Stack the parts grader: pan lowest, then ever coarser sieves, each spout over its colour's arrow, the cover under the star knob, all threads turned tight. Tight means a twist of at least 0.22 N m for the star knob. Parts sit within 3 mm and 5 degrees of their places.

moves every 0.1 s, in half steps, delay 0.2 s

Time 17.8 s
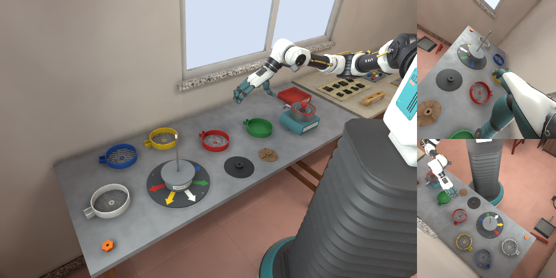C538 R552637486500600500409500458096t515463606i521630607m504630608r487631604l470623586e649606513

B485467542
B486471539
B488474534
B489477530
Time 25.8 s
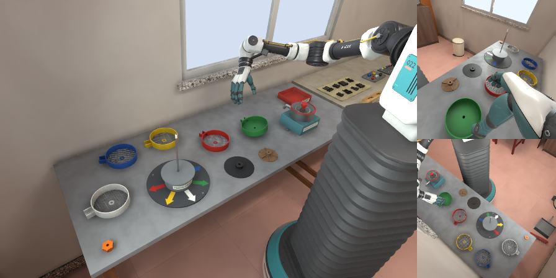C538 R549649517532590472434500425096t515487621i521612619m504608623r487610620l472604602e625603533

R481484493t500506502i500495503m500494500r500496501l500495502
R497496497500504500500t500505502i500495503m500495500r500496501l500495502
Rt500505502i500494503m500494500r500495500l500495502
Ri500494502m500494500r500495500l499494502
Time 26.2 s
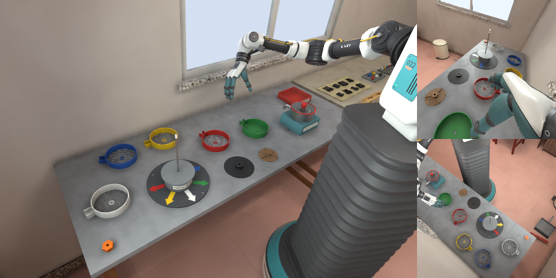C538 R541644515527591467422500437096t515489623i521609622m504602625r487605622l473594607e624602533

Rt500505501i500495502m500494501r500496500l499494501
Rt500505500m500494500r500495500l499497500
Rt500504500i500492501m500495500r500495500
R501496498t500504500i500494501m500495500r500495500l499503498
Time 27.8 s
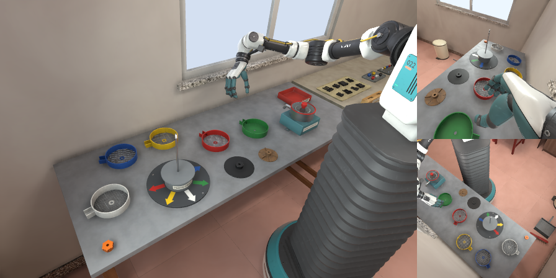C538 R541644515527591467422500437057t515509625i521584625m504577625r488581622l472591609e624602533

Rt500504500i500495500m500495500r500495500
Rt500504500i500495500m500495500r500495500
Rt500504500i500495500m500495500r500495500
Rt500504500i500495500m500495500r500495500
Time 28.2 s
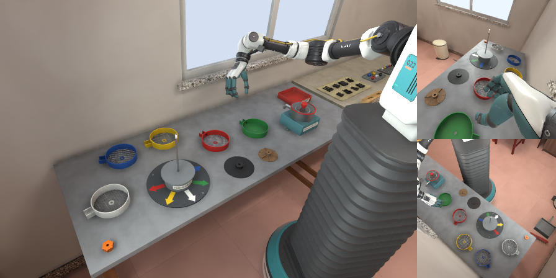C538 R541644515527591467422500437045t515514625i521577625m504570625r488574622l472591609e624602533

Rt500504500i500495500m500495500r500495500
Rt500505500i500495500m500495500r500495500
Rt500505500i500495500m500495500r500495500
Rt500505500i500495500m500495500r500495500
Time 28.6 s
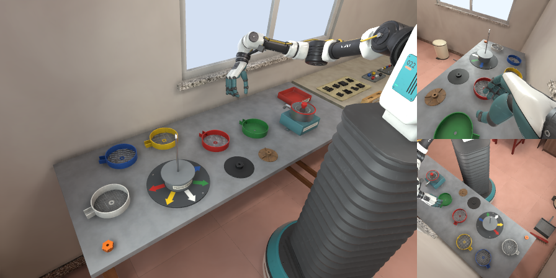C538 R541644515527591467422500437036t515518625i521572625m504565625r488568622l472591609e624602533

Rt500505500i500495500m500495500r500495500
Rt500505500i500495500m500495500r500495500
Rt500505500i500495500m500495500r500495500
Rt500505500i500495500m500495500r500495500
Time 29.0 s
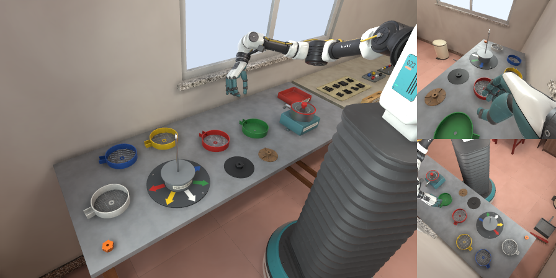C538 R541644515527591467422500437022t515525625i521565625m504558626r488561622l472591609e624602533

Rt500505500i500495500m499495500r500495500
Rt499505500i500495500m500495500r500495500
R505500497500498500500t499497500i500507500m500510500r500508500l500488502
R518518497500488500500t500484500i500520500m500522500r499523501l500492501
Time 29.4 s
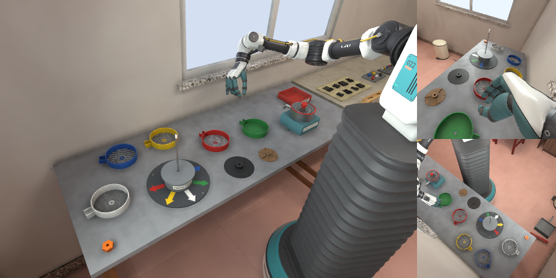C538 R541644515527591467422500437010t515530625i521559625m504552626r488555622l472590609e624602533

R534538497500474500500t500472500i500530500m500536500r499529501l500504499
R545550496500466500500t500465499i500536500m500538500r500534500l501517495
R547552496500464500500t500466495i500533495m500539496r501535495l500524490
R549552497502464499500t500469491i500534486m500540485r501542484l498531478
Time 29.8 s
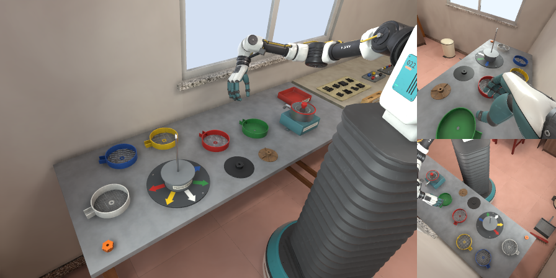C538 R545649515530590470430500429055t515511625i521583626m504580626r487580623l472588609e624604532

R549552497502464499500t501472484i500527483m500532482
R549552497500464500500t499479486i500518488r500517490
R547552496500464500500t498489491i500510492m500508494r500509493
R544554494500464500500t500496495l499504496
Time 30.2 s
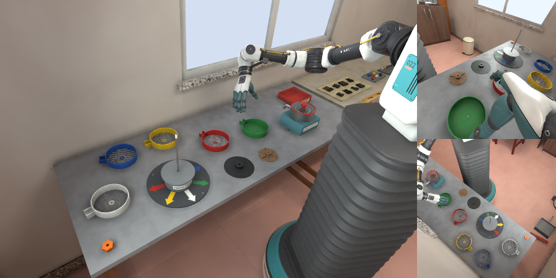C538 R555661516537591479450500414096t516471614i521623612m504626611r488625609l471619591e624609529

R540556495500464500500l499504496
R530558496502468499500t501499498l499504495
R517556495502476499500
R509536495500486500500
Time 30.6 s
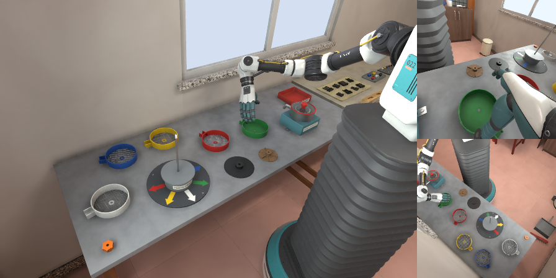C538 R564672516540591488473499404096t515464607i521629607m504630608r488631604l470623586e623615523

R503512497500494500500
hold
hold
hold
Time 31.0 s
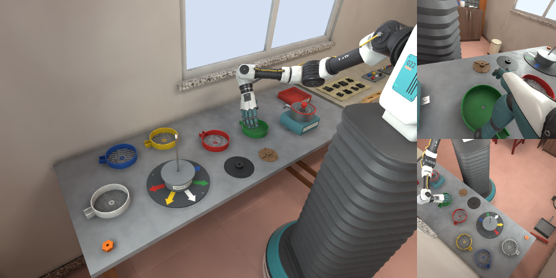C538 R565679515542591492481500402096t515464606i521629607m504630608r488631604l470624585e619619517

R501526498
R500554500
R501560498
R499542498
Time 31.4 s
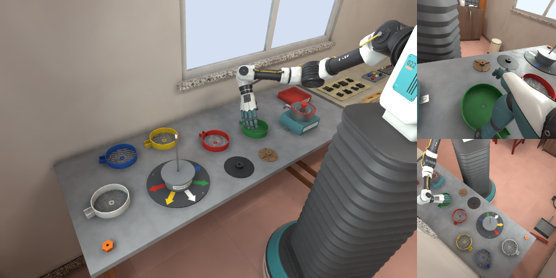C538 R565683515542591492481500402096t515464606i521629607m504630608r488631604l470624585e618620516

R501522498
hold
hold
hold
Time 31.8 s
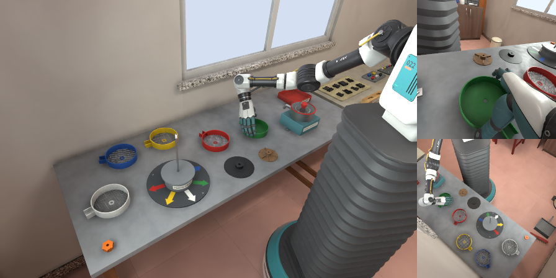C538 R565691516542590492481500402096t515464606i521629607m504630608r488631604l470624585e612621510

hold
Rt500504504i500495504m500495504r500495505l502495506
Rt500504505
Rt500504505i500496504m500495505r500495504l502495505
Rt500503503i500501500m500495504r500494504l501495505
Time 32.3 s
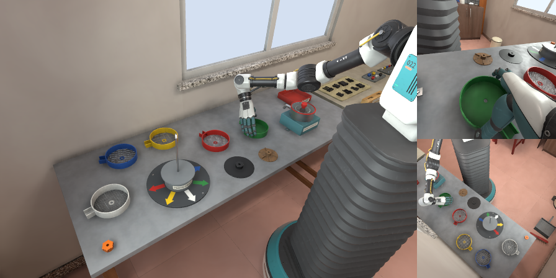C538 R565691516542591492481500402096t515465608i521627609m504628610r488629607l471621588e612621510

Rt500504502i500502499m500495504r500494504l500495505
Rt500504502m500494504r500495504l500495504
Rm500495504r500496503l500495504
Rt500503502m500495504r500496503l500495504
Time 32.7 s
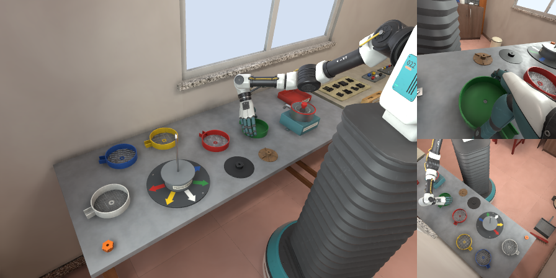C538 R565691516542591492481500402096t515470612i521627610m504622615r488622612l472614595e612621510

Rm500495504r500496503l500495504
Rt500503502m500500499r500496503
Rt500501500i500497502m500498500r500499501l500505496
Rt500506503i500494503m500497500
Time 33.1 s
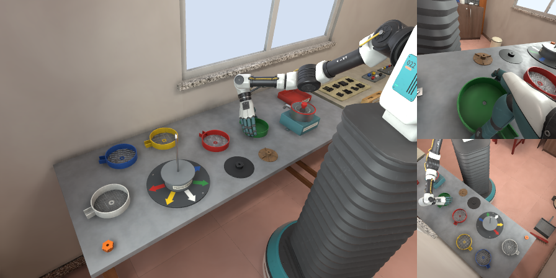C538 R565691516542591492481500402096t515473614i521627610m504618619r488617615l472609599e612621510

Rt500511505i500492504m500494502
Ri500494503m500494502
Rt500511505i500494504m500491504r499498501l500499500
Rm500490504
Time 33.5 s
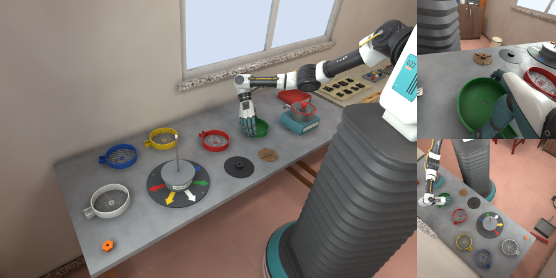C538 R565691516542591492481500402096t516477616i521621613m504618618r488616616l472612597e612621510

Rt499511504i500494503m500489503r500497502l500499501
Rt499512504i499494503m500489503r500497502l499500500
Rr501497501
Rr500497501
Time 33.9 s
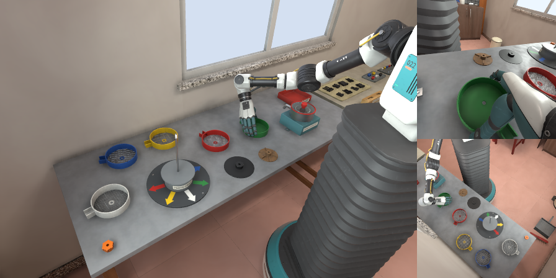C538 R565691516542591492481500402096t516478617i521620615m504618620r487615617l473609599e612621510

R501478498
R501444498502502501500
R496410501502508501500
R488392503500516500500
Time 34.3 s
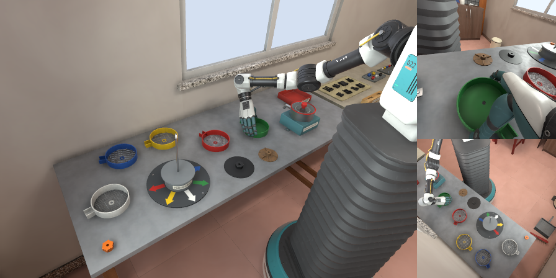C538 R565690516542591491481499402096t516478617i521619615m503617620r487614618l472609599e613621511

R472386505500526500500t498510504m501489503r501497501
R458392505500534500500
R447404504500538500500
R440416502498540501500
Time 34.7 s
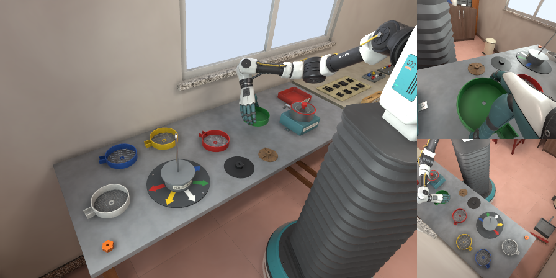C538 R562671516540591488472500404096t516478617i521619615m503617620r487614618l472609599e621615522

R439428498498540501500
R440438493500540500500
R442446491500540500500
R443452488500540500500
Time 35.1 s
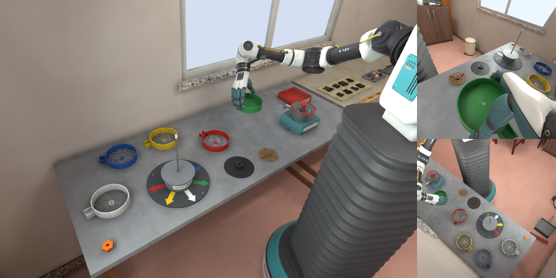C538 R549653516535591476444500417096t515477617i521618615m504616621r487614618l472609599e619607528

R444458486500540500500
R446462483501540502500t498511503
R449468480501540502500
R453472478500540500500
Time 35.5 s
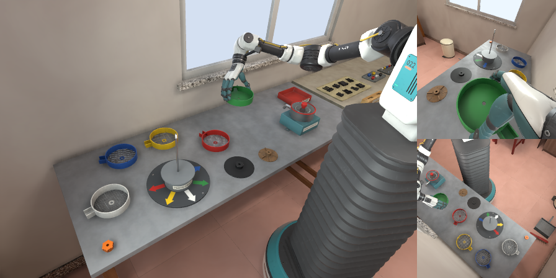C538 R536644514528591468423501436096t515477617i521618615m504616621r487614618l472609599e618606528

R455476473500540500500
R456478468501540502500
R462482465501540502500t497509503r501496501
R471484460500538500500
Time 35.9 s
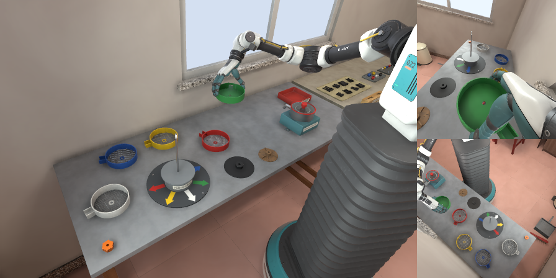C538 R527640510519591462410501456096t516479617i521619615m503617621r487614618l472609599e617607527

R484486455500540500500
R498484453500540500500
R515486455500540500500
R528484459500540500500t496508503m502489503r501497501
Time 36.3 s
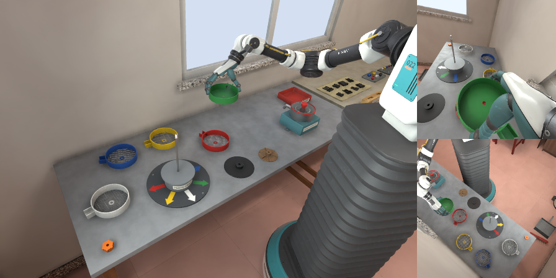C538 R520637503508591459402500482096t515478617i521619615m503617621r487614617l472609599e619612524

R538484465501540502500
R542482470500538500500
R543482474498538501500
R541482476498540501500t499509503i499496502
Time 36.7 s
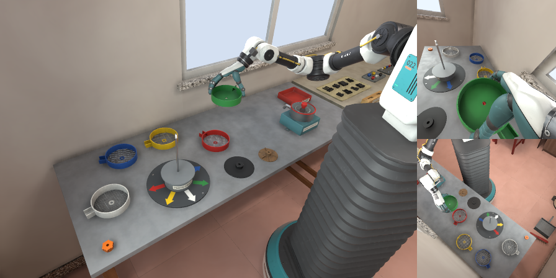C538 R524635495496591459401500511096t514478617i521619615m504617621r488614617l472609599e627616525

R539482477500540500500
R538480479500540500500
R536478480499538498500
R536478480499538498500
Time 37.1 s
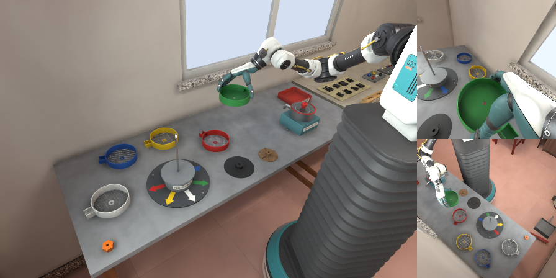C538 R533631490482591462409499540096t514478617i521619615m504617621r488614617l472609599e635621523

R530474480500538500500t500508503m501489502r500496502
R523474477500540500500
R515476477499532498500
Rr501495502
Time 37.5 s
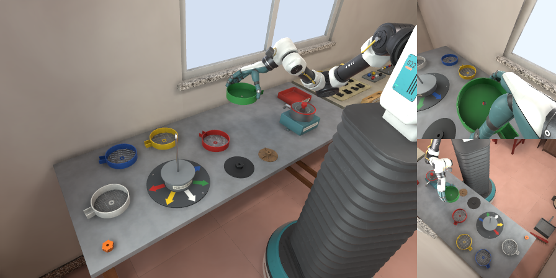C538 R539626487472590467423499564096t515478617i521619615m504617621r488614618l472609599e632635503

hold
hold
R502498499
hold
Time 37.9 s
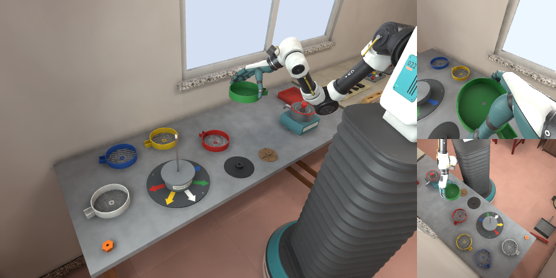C538 R541624485469590470430500572096t516477617i521619615m504616621r488613618l472609599e628638493

Rt497509503r500494502
R500496494
R500498492
R500498494
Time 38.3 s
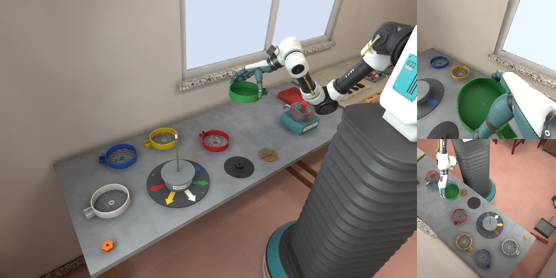C538 R541625485470591470430500571096t516477617i521619615m504616621r488613618l472609599e628638493

hold
R501496498
hold
hold
Rt496509503r501494502 B503503499
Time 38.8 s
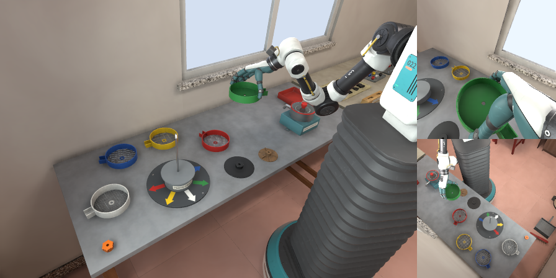C538 R541625485470591470430500571096t516477617i521619615m504616621r487613619l472609599e628639492

B508508497
B515515494
B521521491
B527526489
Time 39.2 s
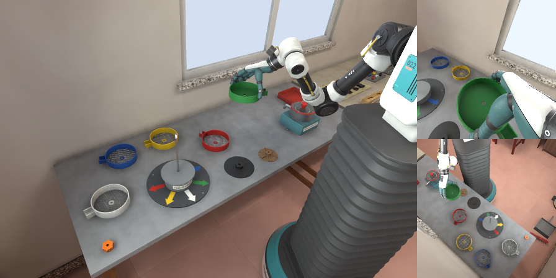C538 R540625484469590470430500572096t516478617i521619615m504616621r487613618l472609599e627639490

B533531487
B537536485
B541540483
B544542482
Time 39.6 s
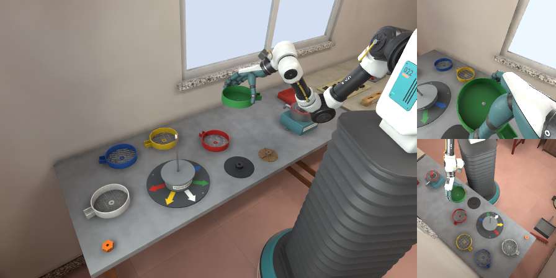C538 R530625473468590472433500575096t516478617i521619615m504616621r487613618l472609599e617639474

B548545481
B550548480
B552550479
B552549479
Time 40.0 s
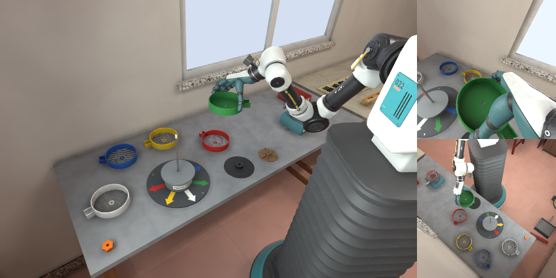C538 R518624461467590473437500578096t516478617i521619615m504616621r487613618l472609599e607639461

B553550479
B551548480
B549547480
B547545481
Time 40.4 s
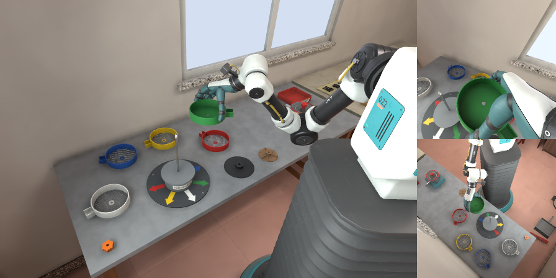C538 R499625443465591476443500582096t516478617i521619615m504616621r487613618l472609599e586639437

B544542482
B540538484
B535533486
B530529488
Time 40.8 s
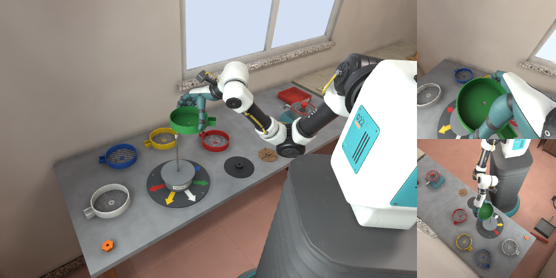C538 R483625431464591478447500585096t516478617i521619615m504616621r488613618l472609599e571639420

B525524489
B519518492
B512512495
B506507497
